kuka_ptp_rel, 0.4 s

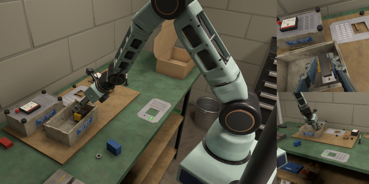R joints -22 35 -12 117 145 16 33, 623 148 99, 63 21 -75, 32 -95 0, 33. Torso joints 398. Base. Camera -85 584 691, 55 -64 -53, -74 -67 5

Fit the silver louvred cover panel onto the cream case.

PTP_REL {A1 16.68, A2 0.40, A3 15.23, A4 -10.42, A5 -12.07, A6 -12.44, A7 7.16}
GRIP(63.4)
